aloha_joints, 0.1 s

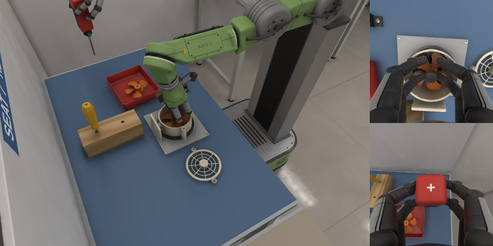R joints 4 7 63 54 35 -94 110, 724 -218 297, 70 6 -71, 8 -100 0, 35, tips 18 -26 146, 18 25 146, -18 25 146, -18 -26 146. L joints -6 18 55 15 45 -125 -38, 556 136 67, -21 -1 -98, -3 100 0, 15, tips 18 16 147, 18 -15 146, -18 -18 147, -18 18 147. Torso joints 746. Base. Camera 818 650 747, -30 -54 -79, -88 48 1
[-0.112, 0.320, 0.967, 0.255, 0.794, -2.178, -0.661, 0.12, 0.018, 0.016, 0.147, 0.018, -0.015, 0.146, -0.018, -0.018, 0.147, -0.018, 0.018, 0.147, 0.074, 0.120, 1.095, 0.938, 0.604, -1.645, 1.927, 0.28, 0.018, -0.026, 0.146, 0.018, 0.025, 0.146, -0.018, 0.025, 0.146, -0.018, -0.026, 0.146, 0.746, 0.000, 0.000, 0.000]

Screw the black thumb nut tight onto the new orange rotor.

[-0.144, 0.299, 0.917, 0.369, 0.730, -2.225, -1.101, 0.12, 0.018, 0.016, 0.147, 0.018, -0.016, 0.147, -0.018, -0.006, 0.143, -0.018, 0.006, 0.143, 0.074, 0.118, 1.097, 0.939, 0.605, -1.647, 1.928, 0.16, 0.018, 0.004, 0.132, 0.020, -0.017, 0.124, -0.016, -0.016, 0.125, -0.016, 0.015, 0.126, 0.746, 0.000, 0.000, 0.000]
